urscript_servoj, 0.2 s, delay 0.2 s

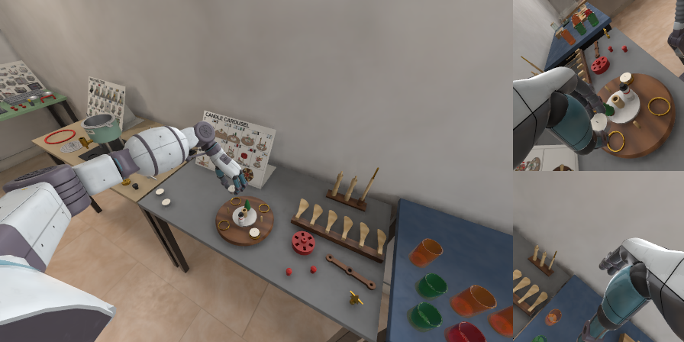R joints 1 114 15 120 91 -56 42, 560 -409 1332, 0 0 -100, 100 0 0, 119, tips 21 -14 152, 30 130 154, 6 130 155. L joints 59 52 -61 79 107 -74 -85, 653 312 914, 5 -4 -100, 16 99 -3, 29, tips 21 -34 153, 34 -83 154, 9 -84 154. Torso joints 568. Base. Head 18 42. Camera 107 26 1555, 71 23 -67, 31 -95 0
servoj([0.0148, 1.9812, 0.2622, 2.0959, 1.5837, -0.9706, 0.7270]) # right
rq_move(0) # right
set_thumb([0.021, -0.014, 0.152]) # right
set_index([0.030, 0.130, 0.154]) # right
set_middle([0.006, 0.130, 0.155]) # right
servoj([1.0232, 0.9058, -1.0625, 1.3812, 1.8696, -1.2932, -1.4887]) # left
rq_move(192) # left
set_thumb([0.021, -0.034, 0.153]) # left
set_index([0.034, -0.083, 0.154]) # left
set_middle([0.009, -0.084, 0.154]) # left
set_torso([0.568])
set_base([0.000, 0.000, 0.0000])
set_head([0.3147, 0.7328])

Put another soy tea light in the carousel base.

set_thumb([0.021, -0.013, 0.152]) # right
servoj([1.0523, 0.7803, -1.1061, 1.3736, 1.8247, -1.2713, -1.4403]) # left
rq_move(225) # left
set_thumb([0.023, -0.059, 0.145]) # left
set_index([0.032, -0.069, 0.150]) # left
set_middle([0.009, -0.071, 0.149]) # left
set_base([0.000, 0.000, -0.0001])
